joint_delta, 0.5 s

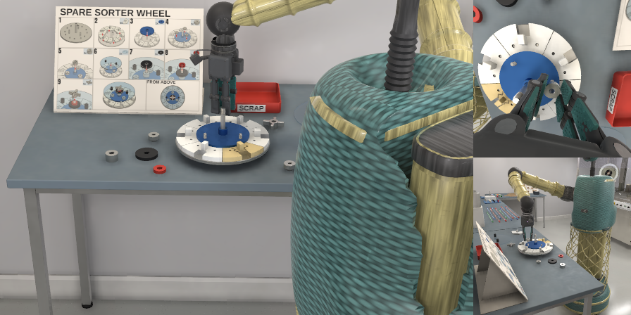R joints 117 38 55 99 -71 -71 -162, 774 -190 106, 0 -1 -100, 55 -84 0, 26. Torso joints 618. Base. Camera -723 931 958, 69 -54 -47, -61 -79 2

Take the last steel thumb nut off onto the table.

R526454526446551459587474 B500500500
